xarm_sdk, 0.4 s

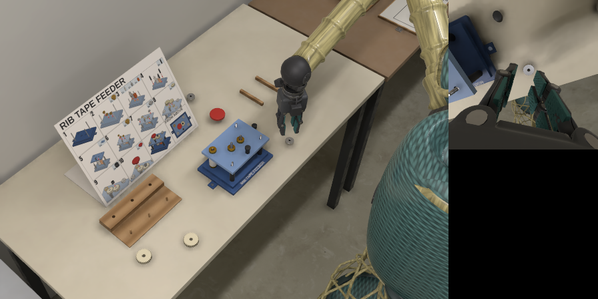R 529 -188 96, 0 0 -100, -77 -64 -1, 32. Base. Camera 154 985 1486, 28 -56 -78, -89 -46 0
arm.set_servo_cartesian([528.9, -187.9, 95.5, -179.6, 0.1, -50.4])
arm.set_gripper_position(242)
base.move(0.0, 0.0, 0.0)

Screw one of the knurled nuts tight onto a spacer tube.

arm.set_servo_cartesian([520.9, -197.2, 59.3, -180.0, -0.1, -36.5])
base.move(0.0, 0.1, 0.0)
